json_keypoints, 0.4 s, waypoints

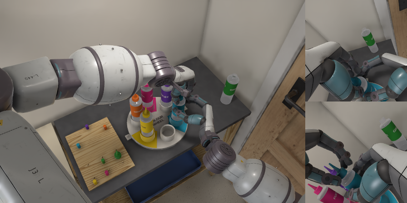R 678 11 936, 73 66 -20, 67 -74 -1, 39, tips 22 29 153, 34 89 154, 9 88 154. L 685 15 991, -2 -1 -100, -67 74 1, 34, tips 21 -31 153, 34 -85 154, 9 -85 155. Base. Camera 129 215 1757, 58 -10 -81, -18 -98 -1
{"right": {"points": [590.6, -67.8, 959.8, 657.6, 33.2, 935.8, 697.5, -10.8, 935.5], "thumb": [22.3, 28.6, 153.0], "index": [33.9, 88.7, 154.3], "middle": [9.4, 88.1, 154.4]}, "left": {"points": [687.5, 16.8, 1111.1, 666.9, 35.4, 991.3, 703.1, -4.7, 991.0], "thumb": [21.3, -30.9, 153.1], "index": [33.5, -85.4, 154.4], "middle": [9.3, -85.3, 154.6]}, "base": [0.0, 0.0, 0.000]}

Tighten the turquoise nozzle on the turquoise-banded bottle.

{"right": {"points": [591.2, -67.8, 958.8, 663.3, 27.5, 934.5, 693.1, -5.3, 934.2], "thumb": [22.0, 51.7, 147.1], "index": [32.5, 76.6, 151.6], "middle": [8.7, 77.2, 151.2]}, "left": {"points": [688.5, 16.7, 1110.5, 661.2, 23.1, 990.7, 713.0, 7.1, 990.3], "thumb": [21.4, -30.6, 153.1], "middle": [9.4, -85.2, 154.7]}}
